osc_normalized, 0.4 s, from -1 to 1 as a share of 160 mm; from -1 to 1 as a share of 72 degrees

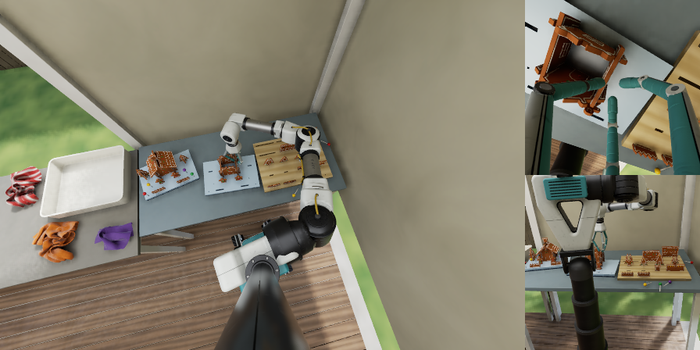R 560 -88 116, 0 2 -100, -26 -96 -2, 24, tips 0 -19 200, 15 9 199, -15 9 199. Base. Camera 29 -29 1185, 33 -14 -93, -40 -92 0

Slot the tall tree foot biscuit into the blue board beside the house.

[-0.142, -0.424, 0.040, -0.007, 0.000, -0.412, 0.73, 0.000, 0.000, 0.000, 0.000, 0.000, 0.000, 0.000, 0.000, 0.000, 0.000, 0.000, 0.000]
